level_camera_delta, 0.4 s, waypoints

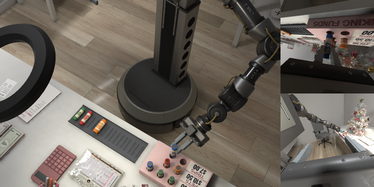R -143 842 1096, 73 10 -68, -68 -5 -74, 110. L 141 1107 517, -69 58 -43, 52 0 -85, 21. Camera 1209, 0 82 57, 100 0 0

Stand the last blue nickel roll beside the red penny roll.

R500500500 L499521500501500500479
